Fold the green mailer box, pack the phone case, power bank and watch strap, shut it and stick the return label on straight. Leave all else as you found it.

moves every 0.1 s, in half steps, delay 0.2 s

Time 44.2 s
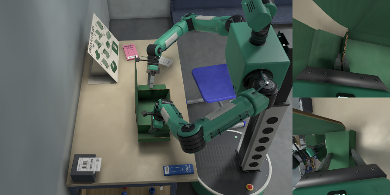C547 R495837579486576437483561577063e560797687 L496857516464593499496499600002e539763436

R490520494555516514497
R487524498552516518500
R488528500548516518500
R487532501533512518500
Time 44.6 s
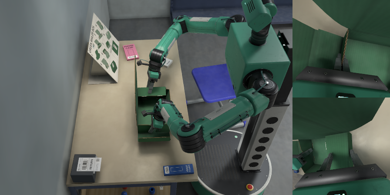C547 R493839575474592471489527596057e546794676 L496857515464593499496500600002e539763436

R484538500519508517494
R481552504508504514500
R482548506502500511484
R485548514501500506500
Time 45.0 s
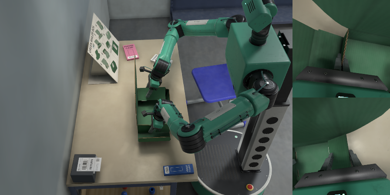C547 R490845575460592497496501600052e539795665 L496857515464593499496500600002e539763436

R483552519501500502490 L502510499
R483554526503502498490
R482552533505502497490
R484550535
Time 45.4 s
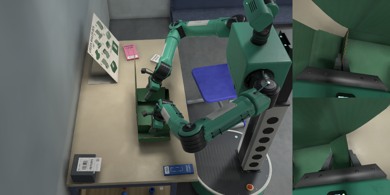C547 R489847575454588496495502600050e540796666 L496857515464593499496500600002e538763436

hold
hold
R490546527512506497490
R490544527
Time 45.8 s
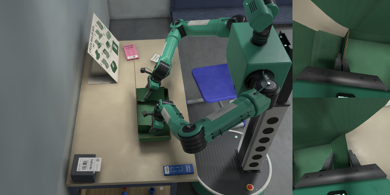C547 R488848576454588492493505600048e542796669 L496857515464593500497499600002e539763436

hold
hold
hold
R490540527510504497490
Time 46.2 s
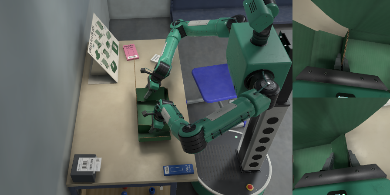C547 R488849576453588493494504600046e542796668 L496857515464593500497499600002e538763436

R490540527
hold
hold
hold
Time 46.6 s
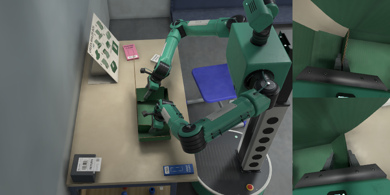C547 R487849577453588493494504600044e542796669 L496857515464593500497499600003e538763436

hold
R493536523510504497490
hold
hold
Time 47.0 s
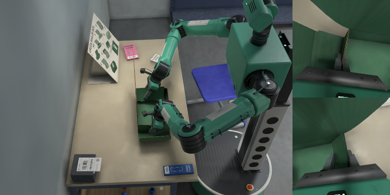C547 R487850577453588494494504600043e542796669 L496857515464593500497499600002e538763436

hold
hold
hold
hold
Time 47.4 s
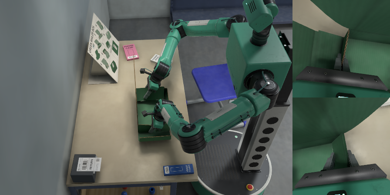C547 R487850577454589495494503600042e542796668 L496857515464593500497499600002e538763436

R493532520508504498490
hold
hold
hold
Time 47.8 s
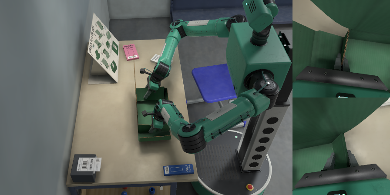C547 R487850577454589495494503600040e542796668 L496857515464593500497499600002e538763436

hold
hold
R494530517506504499490
hold
